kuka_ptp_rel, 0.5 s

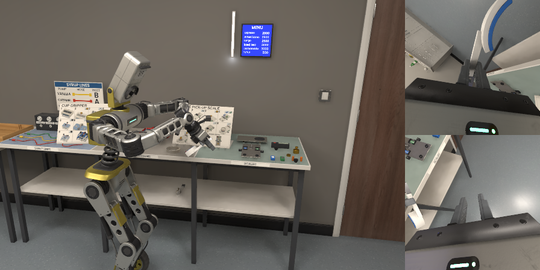R joints 89 35 -76 97 -105 65 23, 563 -51 1079, 50 43 -75, 65 -76 -1, 26. L joints 92 54 -89 131 -127 76 -72, 465 152 1022, 65 -11 -75, -31 87 -39, 13. Torso joints 414. Base. Camera 907 -1507 1591, -25 93 -29, 97 26 1

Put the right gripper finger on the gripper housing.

R: PTP_REL {A1 -0.04, A2 -0.24, A3 -0.07, A4 -0.42, A5 0.04, A6 -0.04, A7 -0.19}
L: PTP_REL {A1 -0.10, A2 0.04, A3 -0.05, A4 -0.29, A5 0.02, A6 -0.25, A7 -0.22}
L: GRIP(0.3)
SET_base({forward -33.3, left 0.0, turn_left 0.92})
